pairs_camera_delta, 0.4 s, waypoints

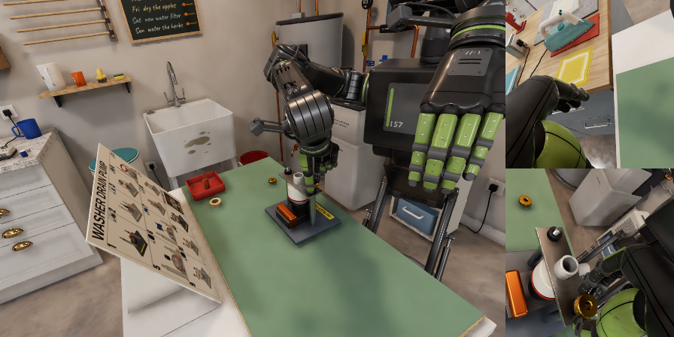R 137 32 603, 13 87 47, 34 -49 81, 22, tips 15 27 125, 24 64 126, 7 65 126, -10 40 66, -21 39 60. L 243 -14 355, 12 86 49, 64 -45 62, 96, tips 15 12 123, 21 -106 124, 4 -106 125, -13 -107 122, -28 -104 102. Base. Camera 496, -12 -86 -49

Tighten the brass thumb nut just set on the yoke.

R: position x=+0 y=-1 z=+0 rotation rx=+1.3 ry=+7.3 rz=+4.2 grip=-17 thumb thumb_x=+1 thumb_y=+8 thumb_z=-1 index index_x=-1 index_y=-4 index_z=-1 middle middle_x=-1 middle_y=-5 middle_z=-1 ring ring_x=+0 ring_y=+0 ring_z=-1 little little_x=+0 little_y=+0 little_z=-1 | L: position x=+0 y=+0 z=+0 rotation rx=-0.1 ry=+0.0 rz=+0.0 | base forward=+0 left=+0 turn_left=+0.0
